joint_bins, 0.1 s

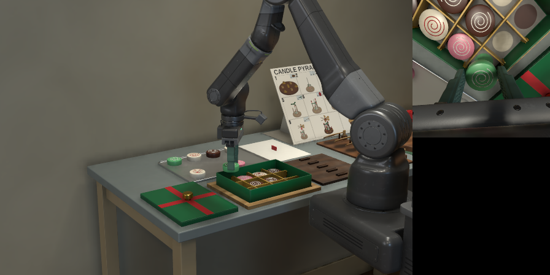R joints -29 46 94 0 40 -23, 505 169 81, 0 0 -100, -79 61 0, 50. Torso joints 536. Base. Camera -1036 982 685, 87 -41 -29, -43 -90 -1

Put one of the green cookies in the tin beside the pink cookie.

128 131 129 128 125 128 110 128 128 128 128
